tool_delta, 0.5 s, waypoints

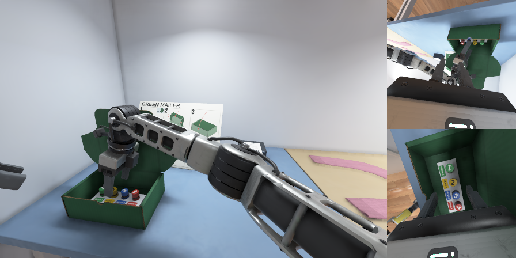R -225 296 393, -26 97 5, 16 0 99, 69. L -268 137 197, 52 65 56, -77 7 63, 30. Base. Head -18 18. Camera 378, 0 31 95, 100 0 0

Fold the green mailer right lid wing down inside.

R464498392501494509462 L517468458477536511500 B500500500
